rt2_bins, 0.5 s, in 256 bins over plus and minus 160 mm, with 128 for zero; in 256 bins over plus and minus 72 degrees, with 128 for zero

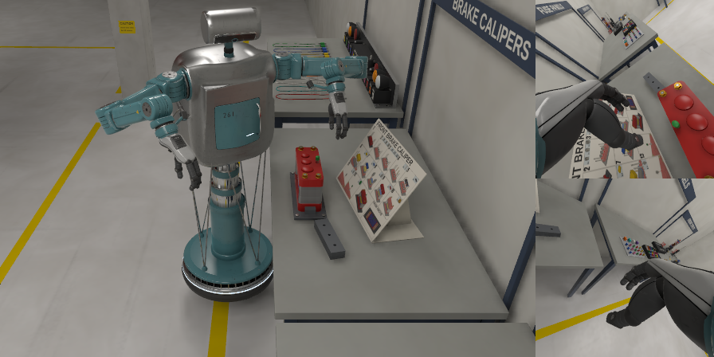R 578 -392 318, 0 0 -100, 98 17 0, 59, tips 15 10 125, 24 84 125, 6 84 125. L 479 221 284, 0 0 -100, -97 24 0, 60, tips 15 -9 124, 24 -84 126, 7 -84 126. Base. Camera 1726 -807 1074, -73 43 -53, 51 86 1

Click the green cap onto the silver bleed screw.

1 128 128 128 128 128 128 99 128 128 128 128 128 128 128 128 128 128 128 128 128 128 128 95 128 128 128 128 128 128 128 128 128 128 128 128
